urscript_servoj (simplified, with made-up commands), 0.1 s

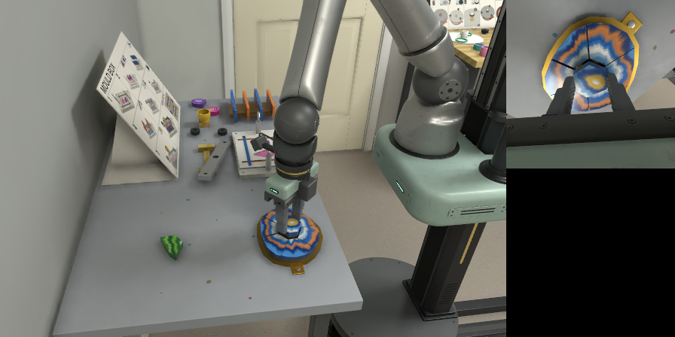R joints 4 34 41 119 -36 39 -72, 420 217 47, 0 0 -100, -72 -69 0, 42. Torso joints 481. Camera 572 840 612, -10 -82 -57, -99 13 0
servoj([0.0696, 0.5961, 0.7168, 2.0853, -0.6282, 0.6809, -1.2634])
rq_move(158)
set_torso([0.481])

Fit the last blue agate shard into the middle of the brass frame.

servoj([0.0629, 0.5996, 0.7093, 2.0886, -0.6324, 0.6730, -1.2510])
rq_move(167)
